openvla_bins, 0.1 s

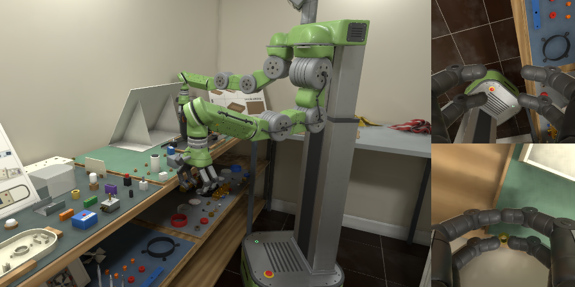R -201 -162 1894, -3 96 29, -9 29 -95, 0, tips 18 -8 130, 18 5 130, -18 12 131, -18 -11 130. L -61 149 948, -4 95 31, -77 -23 60, 35, tips 18 26 131, 18 -25 131, -18 -26 131, -18 25 130. Base. Camera 1248, 2 -96 -29

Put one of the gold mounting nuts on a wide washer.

128 127 128 128 128 128 0 128 128 128 128 128 128 128 128 128 128 128 128 128 128 128 128 128 128 72 128 128 128 128 128 128 128 128 128 128 128 128 128 128 128
